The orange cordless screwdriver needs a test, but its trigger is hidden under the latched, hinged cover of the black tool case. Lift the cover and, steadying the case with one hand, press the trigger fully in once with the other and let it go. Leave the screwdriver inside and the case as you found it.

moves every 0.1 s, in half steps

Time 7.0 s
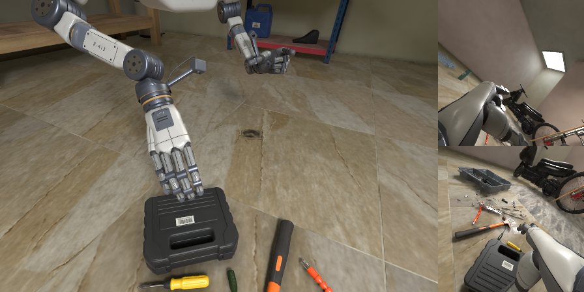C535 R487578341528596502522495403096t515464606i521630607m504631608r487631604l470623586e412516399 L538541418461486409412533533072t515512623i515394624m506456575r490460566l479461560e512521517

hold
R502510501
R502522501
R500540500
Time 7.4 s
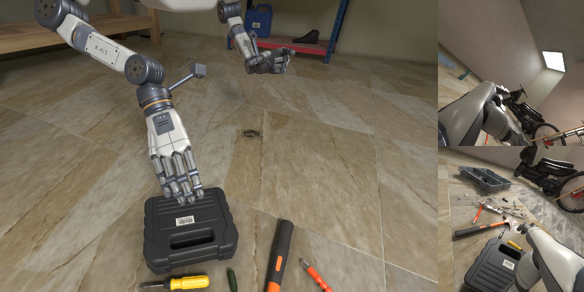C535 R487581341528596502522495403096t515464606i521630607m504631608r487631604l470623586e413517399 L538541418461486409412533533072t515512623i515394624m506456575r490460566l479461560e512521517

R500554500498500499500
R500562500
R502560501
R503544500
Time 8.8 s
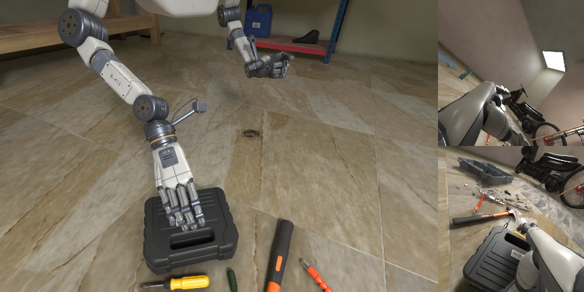C535 R488601341528596501522495403096t515464606i521630607m504631608r487631604l470623586e421526402 L538546418461486409412533533072t515512623i515394624m506456575r490460566l479461560e512526517

R498514499e497516500 L500516500e500516500
Re500504500
R500500500 L500500500
hold
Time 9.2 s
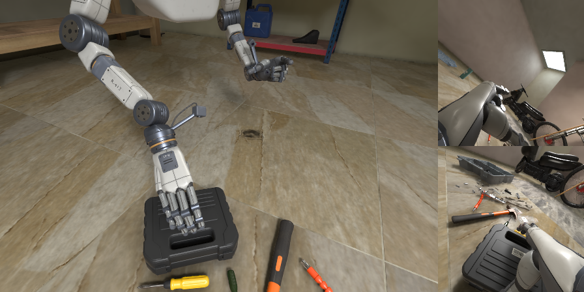C535 R487603341528596501522494403096t515464606i521630607m504631608r487631604l470623586e420528402 L538548418461486409412533533072t515512623i515394624m506456575r490460566l479461560e512528517

hold
R497510498t500503503i500496503m500496503r500496503l502496504
R494520495t500505505i500495504m500494504r500495505
R495530496i500495504m500495504
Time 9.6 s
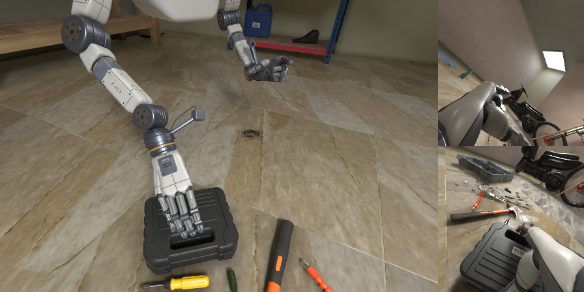C535 R487606340528596501522494403096t515467609i521625610m504626612r487627608l472617592e421528402 L538548418461486409412533533072t515512623i515394624m506456575r490460566l479461560e512528517

R498536496t500503503i500496504m500496504r500495504l500501499
R500532497t500502503m500497503
R500524500t500502502i500501500m501500500
R500514500t500503502i500497501m500498501
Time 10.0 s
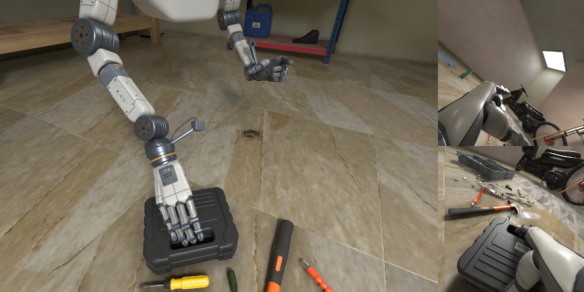C535 R487612340528596501522495403096t516469612i521623613m504624614r487623611l472618591e426529402 L538548418461486409412533533072t515512623i515394624m506456575r490460566l479461560e512528517

Rt500505502r500495504l500497503
Rt499505503i500496502m500497502r500494505l500496504
Rt499502501i500501500m500501500r500501499l500502498
R499504502r500504497
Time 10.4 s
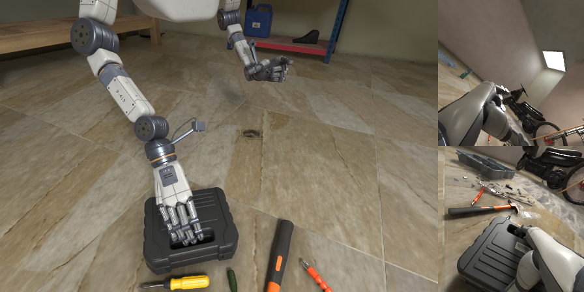C535 R487612340528596502523495403096t516470613i521620614m504621616r487619614l472616594e427529401 L538548418461486409412533533072t515512623i515394624m506456575r490460566l479461560e512528517

R496498502m500501499
R493490502
Rt499501500
Rt500499500
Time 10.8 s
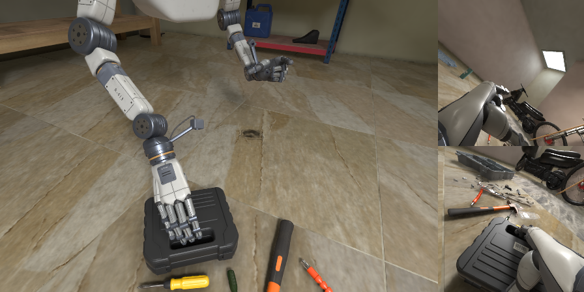C535 R486611340528596501522495403096t514472614i521622614m504622615r487623611l471619591e425529402 L538548418461486409412533533072t515512623i515394624m506456575r490460566l479461560e512528517

R500500503t501499500
hold
hold
Rt500504502i500494504m500495504r500494504l501494506 L504508501504500498500t500495501i500505501
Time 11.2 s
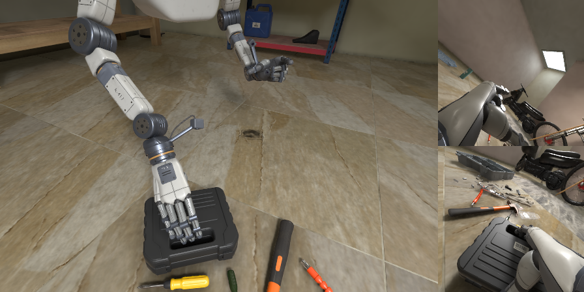C535 R486611340528596501522495403096t515471614i521622614m504622615r487623611l471619590e425529402 L538548418461486409412533533072t515512623i515394624m506456575r490460566l479461560e512528517

Rt500512507i500488508m500489508r500488508l501488510 L510516500510498497500t500488501i500511501
Ri500488508m500488508r500488508l500489509 L516528500515496497500t500492501i500508501
Rt500506504m500488506r500488506l500490507 L521538499519494495500t500494500i500505500
Rt500501500i500496501m500499499r500499500l500496503 L527548498523494493500t500495501i500507501m500500499r500500499l500500499
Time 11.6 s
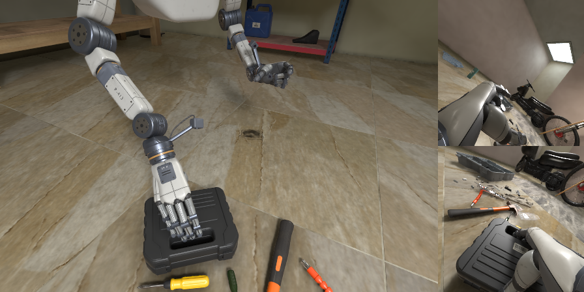C535 R486610339528596500523494403096t515475617i521613621m504612623r487611619l472608600e425529402 L542556418463498407412532534055t515501624i515406625m506456575r490460566l479461560e513528517

R501504506t500512504i500492503m500499499r500498501l500498501 L527550498526494493500t500499500i500501500r499500500l501500500
R501504518503496500500t501525507i500487503m500496499r500498501 L527552498526494493500r499500500
R501504534503494500500t501526507i500484504m500493501r501496501 L528552499528494494500r500500501
R506504563503488500500t500525506i500479506m500486503r501493502l500496502 L530550498528494494500m500500501
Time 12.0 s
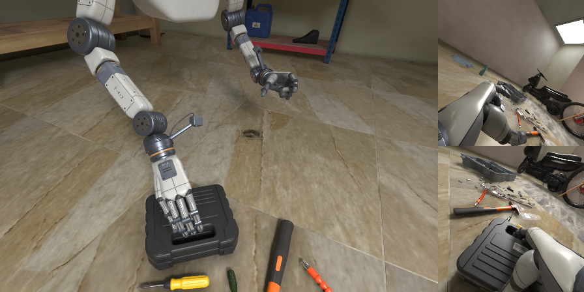C535 R486610344528596501526493404096t516481619i521614620m504613621r487613619l473608600e423530404 L548568418468519407412530537054t515501624i515406625m506456574r490460566l479461560e516528516

R512504588503482500500t499527506i500477508m500486504 L528550497527494491500
R518504600503478500500r501495502l499497502 L527552498527494491500
R524504605504476501500t497528506 L527552498526492493500r500500499
R531504609506474499500 L528552497528492494500
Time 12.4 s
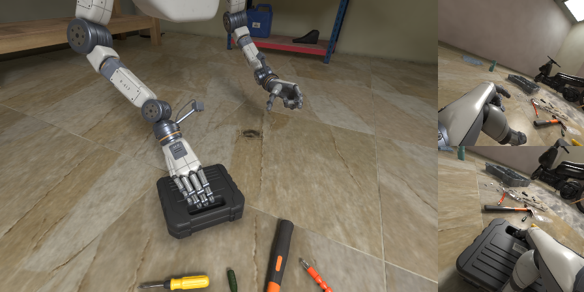C535 R490610364527596504541493409096t517480619i521613621m504612623r487612619l473606601e418531413 L554580417474539412412528538055t515501624i515406625m506456575r490460566l479461560e518529514

R535504607506474499500m501487502r501494502l499499501 L528552497528494494500
R540504608504472501500 L528552497527494491500
R541504603504472501500t496528505l499499500e500502513 L527552495526494493500
R541504603504472501500 L520556490523494493500
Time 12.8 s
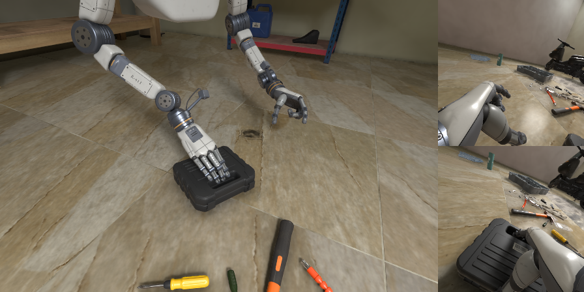C535 R497610382526596509556493417096t517481619i521614621m504612623r487612619l472606601e417531420 L560590417479555419412525539055t515501624i515406625m506456575r490460566l479461560e520531509

R539504602504472501500 L514558486519496495500
R539502605504472501500 L506554479514496496500
R539502602503474502500t495527505i500475507r501493502 L499548476508498499500
R536502590503476502500 L493542477503498500500
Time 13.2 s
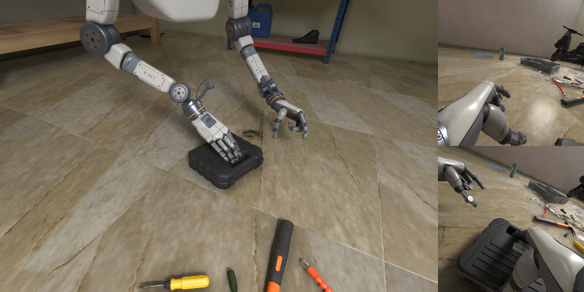C535 R507610406523596515572493431096t516481620i521614621m504613623r487612619l473605601e419533426 L561604412483564425411523540055t515501624i515406625m506456575r490460566l479461560e521534499

R532504576504478501500 L491538475
R520510546504486501500 L492528481
R509514525t494528505r502493502 L494518488
R500516510 L497510495
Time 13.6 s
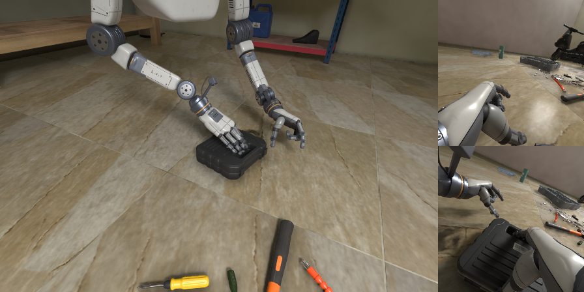C535 R511610414523596517577493437096t516481620i521614621m503613623r487612619l473606601e422533428 L560609408483563425411524540055t515501624i515406625m506456575r490460566l479461560e521536489

R498516509503498502500t500528505i500477506r501494502l499497502 L500504500503500500500
hold
L500500500
hold
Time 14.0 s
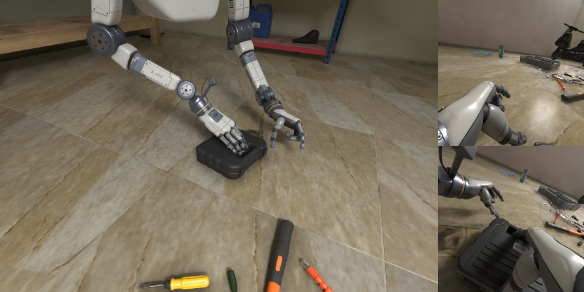C535 R511611414522596516577493437096t517481620i521614620m504613623r487613619l473606601e422534428 L560609408483564425411523540055t515501624i515406625m506456575r490460566l479461560e521536489

L493504499
L487508497
L484508495
L483506492
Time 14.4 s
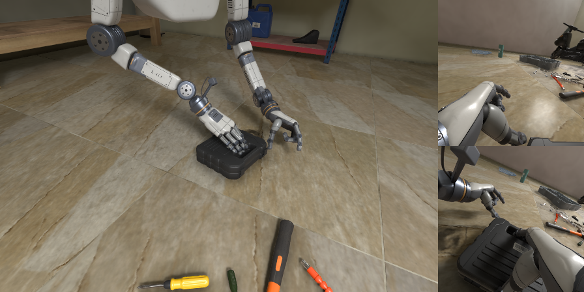C535 R511611414522596516578493437096t517481620i521614620m504613623r487613619l473606601e422534428 L557610407483564425411523540055t515501624i515406625m506456575r490460566l479461560e520536488

L486504492
L489502491
L492500491
L490502490
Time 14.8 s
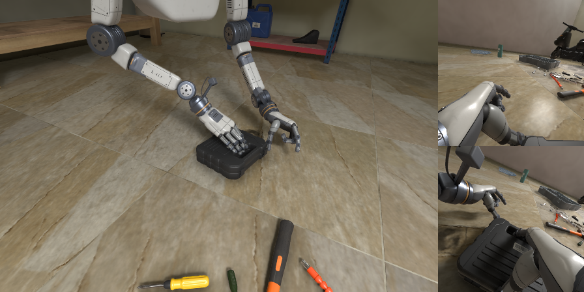C535 R511611414522596516578493437096t517481620i521614620m504613623r487613619l473606601e422534428 L556611406483564425411523540054t513500624i515406625m506456575r490460566l479461560e519536487

L491502493
L492502494t504500500
L495502493
L499500489t506501500
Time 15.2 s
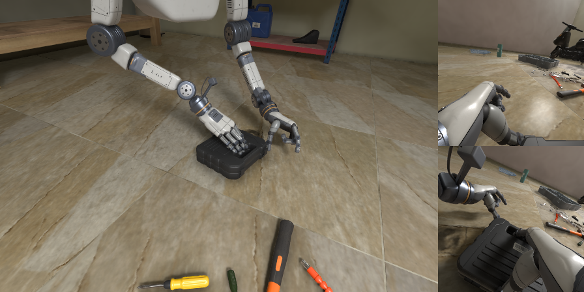C535 R511611414522596516578493437096t517481620i521614620m504613623r487613619l473606601e422534428 L555611406483565426412523541054t512501624i515406625m506456575r490460566l479461560e519536487

L502500484
L503498480t507499501
L506494477t508498501
L509490472t509496501
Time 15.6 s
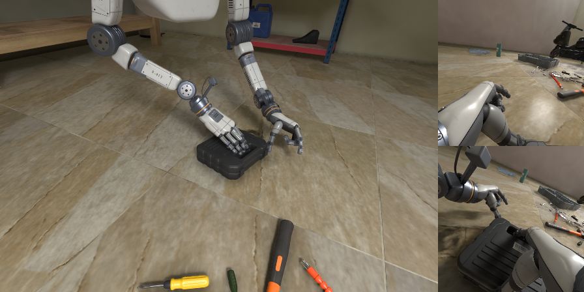C535 R511611413523596516577492437096t520483620i520615620m503613622r487613619l473606601e422534428 L557610403482565426412523542060t511506623i515406625m506456575r490460566l479461560e521536485

L514488470t510493501
Rt493526505i501475508 L516486470t510491502
L519484469t511489502
Rt489525504i501474508r502493502l500497502 L517486472t511488502
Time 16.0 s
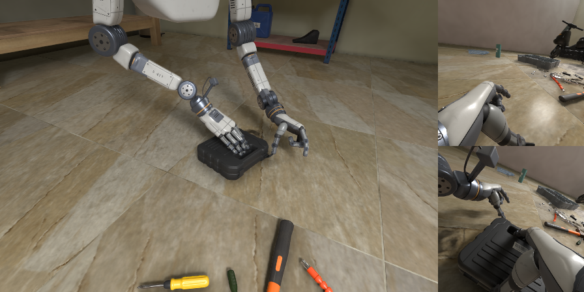C535 R512611413523596516576492436096t522483621i520616620m503614622r486613619l472606601e423534429 L560609399482566427412523542059t511506623i515406625m506456575r490460566l479461560e523536482

L510490480
Rt488526504 Lt513486502
Lt514485502
Rt487525504i502474508l501497502 Lt515483502
Lt515482501
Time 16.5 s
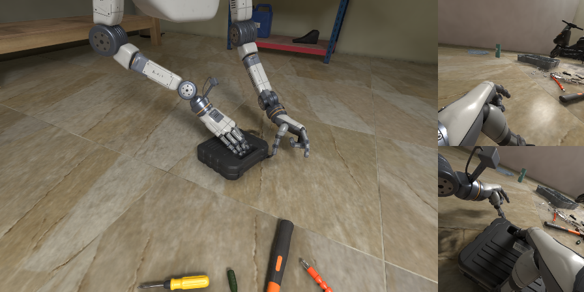C535 R512611413523596516576492435096t522483621i520616619m502614622r486613619l472606601e423534430 L560610398483566427412523542060t511507623i515406625m506456575r490460566l479461560e524536480

L504492495t516481501
Rt486525504r503493502 L503494502t516481501
Re497500459 L507492501t515482501
Re497498442 L508490493t514483500
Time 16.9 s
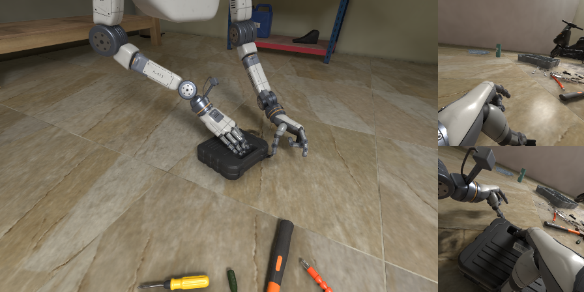C535 R512611413524596516575492435096t520483620i520616620m503614622r486613619l473606601e423534428 L560611400483566427412523542056t515502624i515406625m506456575r490460566l479461560e523536481

Re500498439
R489516511t486526504m503485503r503494502e501496440 Lt512482500
Re504494440
Re507492442 Lt512482501
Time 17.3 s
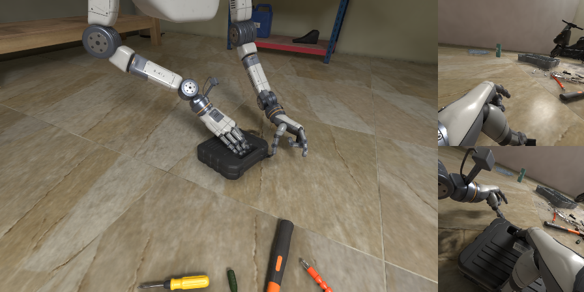C535 R512610413524596515575492434096t519483620i520615620m503614622r487613619l473606601e423533419 L560611401483566427412523542055t516501624i515406625m506456575r490460566l479461560e523536481

R487518510505490507500 L508490493
Re506496467 L507494508
R488514509 L514486518
R488510503505492504500 L527464521t510483500
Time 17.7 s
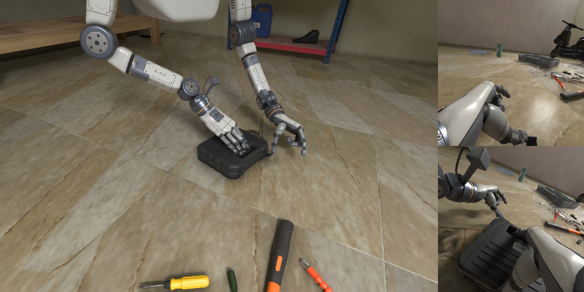C535 R512610413523596516576492435096t518482620i521615620m504614622r487613619l473606601e423533413 L560611403483566427412523542053t518500625i515406625m506456575r490460566l479461560e523536484

R490508497505498504500 L531446512498502499500t508483500
R495508496503510502500t492527505i500477507m501486503r500493502l499497502 L506458505509514495500t493507500
R498508499502522504500t495528505m500487502 L493462489516522490500t489514500
R498508499502526504500t500528506i498479506l498497502 L488466483517524488500t491514499
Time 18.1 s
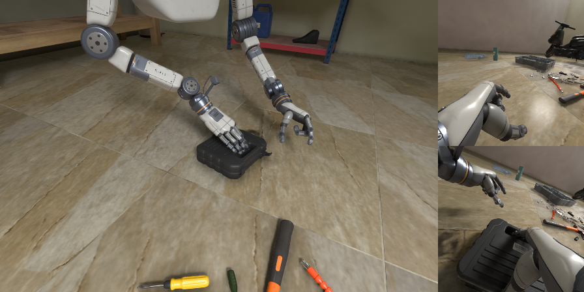C535 R512610414524596515571493430096t508480618i523613621m506612623r489614618l474606601e423533417 L563601404480570431417525550047t520493625i515406625m506456575r490460566l479461560e527534496

R500508497502530504500t506528507 L486464482518526486500t495507499
R500508500502530504500t509528507m499487502r498493502e514506534 L486464482518526486500
R500508500503530502500t509529506i497480506m498488502l497497502 L487470484516524490500
R499508502503524502500 L491476488512518491500
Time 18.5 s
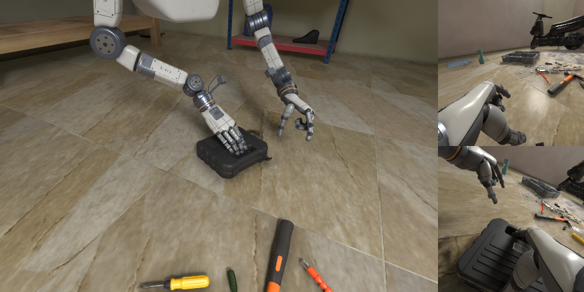C535 R513610414527596510557493418096t514481619i522613621m505612623r488613618l474605601e425534424 L560594401476580445430525567053t515500624i515406625m506456575r490460566l479461560e541529500

R497508500503518502500t506529506 L495484493508512493500t500501500
L497494498504506498500
hold
hold
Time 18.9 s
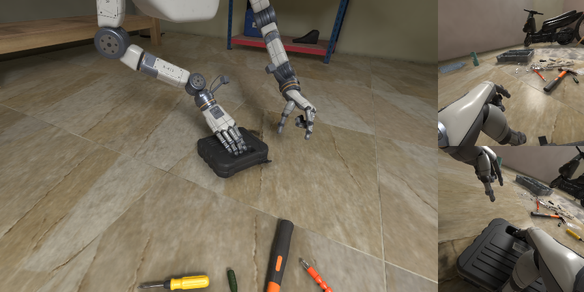C535 R513610415528596508552492415096t517482620i522614621m504613623r488613618l473605602e426535427 L559592400475583450435524572054t515501624i515406625m506456575r490460566l479461560e546526500

hold
R500500500500500500500
Rt504528505i498477506m499486502
hold
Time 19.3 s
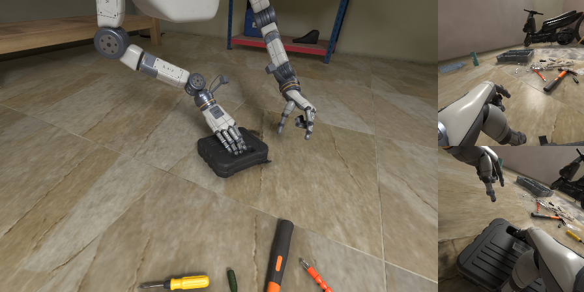C535 R513610415527596507553491416096t520482620i520614620m503613623r487613619l473604602e426535427 L559592400475583450435524572054t515501624i515406625m506456575r490460566l479461560e546526500

hold
Rt501518504i499485505m501491501r500496501l499499501
Rt499504501i500497501m500498500r500499500l500499500
Rt499498499i500501499m500501499r500502499l500501499
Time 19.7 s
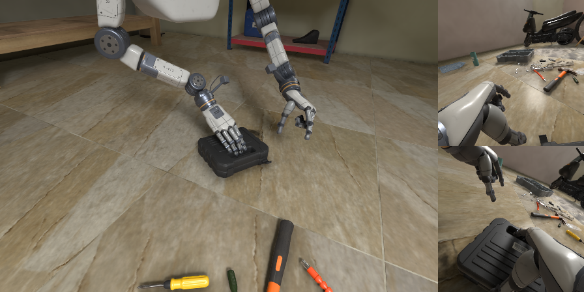C535 R513610415527596507553491416096t522483620i520616619m503614622r486613618l473605602e426535427 L559592400475583450435524572054t515501624i515406625m506456575r490460566l479461560e546526500

Rt498496497i500502498m500503498r500503498l500502498
Rt499494496i500506495m500506495r500506496l500506496
Rt496489493i500509493m500508493r501508494l500511492
Rt495493496i500505496m501506495l499511491
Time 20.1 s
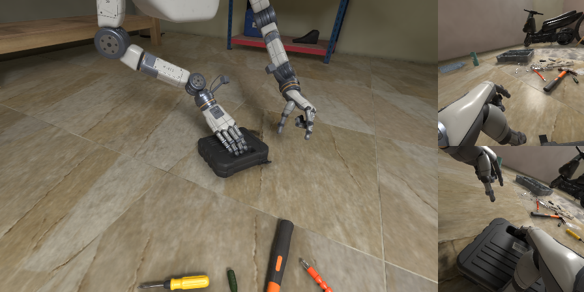C535 R513610415527596508552492415096t520474616i520622614m503620617r487620614l473612596e426535427 L559592400475583450435524572054t515501624i515406625m506456575r490460566l479461560e546526500

Ri501500500m501502498l499506495
Rt498501500l499503497
hold
R500498500502502501500i500499500
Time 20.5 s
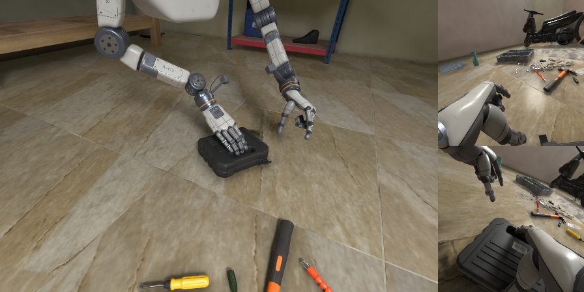C535 R513610415527596508552492415096t516472614i521622614m504623615r487623611l471619591e426535427 L559592400475583450435524572054t515501624i515406625m506456575r490460566l479461560e546526500

R497488498503504502500
R492472494504504501500t499500500
R482452484502504497500
R471442469502506491500
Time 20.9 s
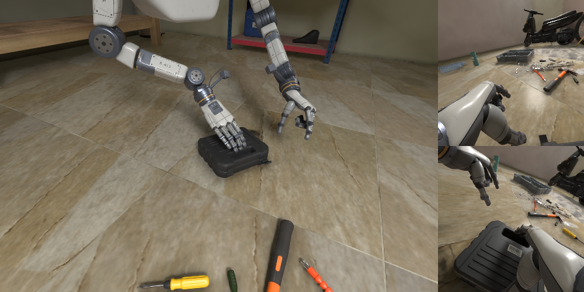C535 R511604413528596509550494413096t515472614i521621614m504623615r487623611l471619590e422534426 L559592400475583450435524572054t515501624i515406625m506456575r490460566l479461560e546526500

R457454448502508484500
R451468439502508481500
R463482453501506486500e456478478
R480490471499504492500e476486486
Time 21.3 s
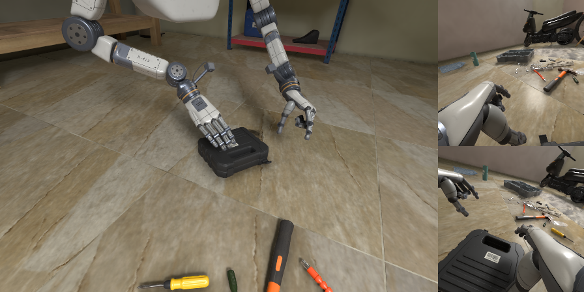C535 R503596402539592508544489411096t515472614i521621614m504623615r487623611l471619590e410528421 L559592400475583450435524572054t515501624i515406625m506456575r490460566l479461560e546526500

R490496487
hold
R500500500500500500500
hold
Rm500499500
Rt500502502i498497503m500489503r500496502l500499501
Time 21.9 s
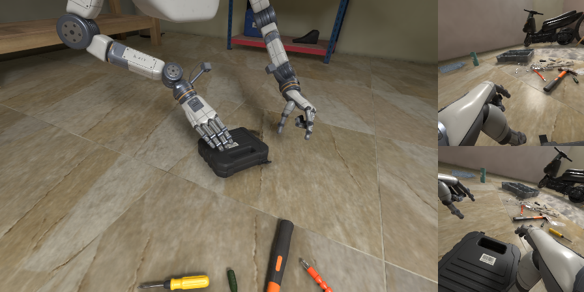C535 R502595400541591508543488411096t515472614i521621614m504622615r487623611l471619590e408528420 L559592400475583450435524572054t515501624i515406625m506456575r490460566l479461560e546526500

Rt502507505i496492506m500455500r500474506l500489509
Rt501511507i495487508m501431478r501431490l504452515
Rt498513507i496487507m502441463r502426461l507427492
Rt500509505m502470463r502454451l506438461
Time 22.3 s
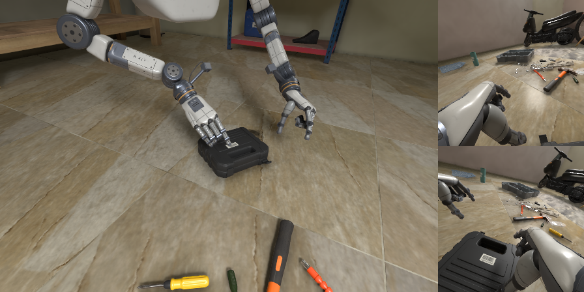C535 R502595400541591508543488411084t515482621i516610622m505553596r488553600l475567604e408528420 L559592400475583450435524572054t515501624i515406625m506456575r490460566l479461560e546526500

Rm501491480r501487468l504472459
Rt501502501m500497491r501498491l501495479
Rm500499497r501500498
R498500499t499510502i500493502r500500497l500500495 L497500500
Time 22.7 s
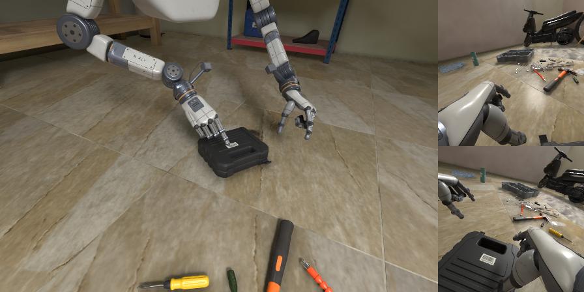C535 R502595400541591508543488411072t516488623i515605624m506544575r490540569l479538564e408528420 L559592400475583450435524572054t515501624i515406625m506456575r490460566l479461560e546526500

R498500496501500498500t500512502i500489502r500500497 L484498500502504497500
R500498490500502497500t500507501i500493501 L464498500508510493500
R499500479499502494500t500503500i500496500 L436502498515518491500
R498502470502502491500t500503500i500496500m500500499r500500499 L414504499519522489500
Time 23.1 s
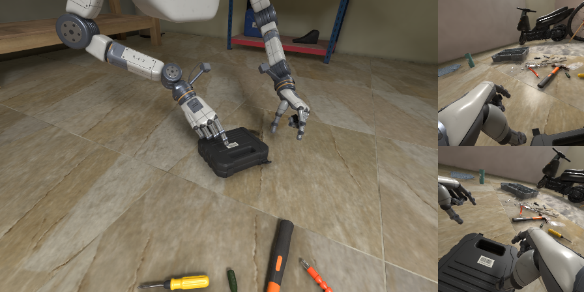C535 R502595398543590507542487410056t515498625i515595626m506544575r490540566l478539559e408527419 L551592400475586456441522578054t515501624i515406625m506456575r490460566l479461560e547525501

R498504458501504488500t500499500i499500500 L403506500521526486500
R498506448501504486500t500504500i500495500 L407508498521526486500
R498506445502504484500t500499500i500501500 L425510492521526486500
R499506440502506481500t500503500i500496500 L440510489522528485500
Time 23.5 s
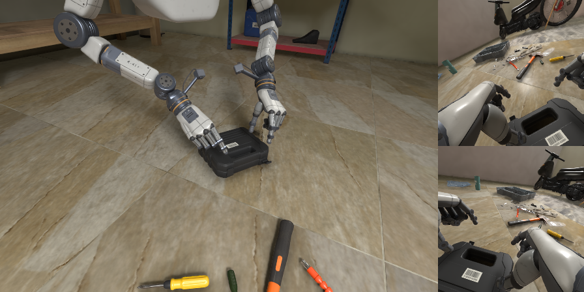C535 R501596387552585507539484409052t515501625i515592626m506544574r490540566l478539559e408527418 L532594401478594475459515590054t515501624i515406625m506456575r490460566l479461560e550525496

R500504439502506481500t500499499i500502499r500500501 L456512485522528485500
R499506440501504483500i500502500 L464514484521528486500
R501506440501504483500i500503500 L472514483521526486500
R502512446501504483500e570530560 L476514481521526486500
